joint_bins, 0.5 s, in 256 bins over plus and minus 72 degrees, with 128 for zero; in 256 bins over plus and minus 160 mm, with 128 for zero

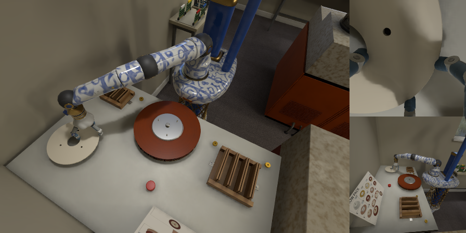R joints 16 81 -46 38 -132 -72 -21, 620 -317 36, -1 0 -100, -92 40 1, 87, tips 0 -64 146, 38 25 146, -37 26 146. Torso joints 580. Base. Camera 819 199 810, -53 -20 -82, -46 88 8

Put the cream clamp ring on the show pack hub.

127 127 128 130 128 129 127 130 128 128 128 130 127 129 125 126 129 128 128 128 128
